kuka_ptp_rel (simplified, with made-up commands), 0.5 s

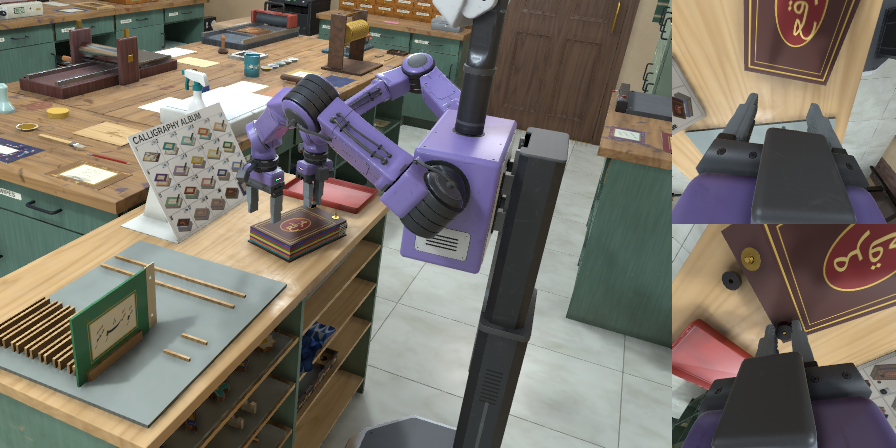R joints 121 47 42 108 -57 -72 -79, 479 -241 870, 0 0 -100, 54 84 0, 23. L joints 124 0 42 82 -20 -67 -42, 519 -2 922, -2 -5 -100, -94 34 0, 71. Torso joints 729. Base. Camera -96 1331 1614, 27 -86 -44, -94 -34 8

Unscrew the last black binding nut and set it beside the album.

R: PTP_REL {A1 -6.49, A2 4.00, A3 8.43, A4 0.14, A5 -2.91, A6 -5.87, A7 -57.16}
R: GRIP(0.2)
L: PTP_REL {A1 -0.13, A2 -0.03, A3 -0.03, A4 -0.11, A5 -0.03, A6 0.03, A7 -0.05}
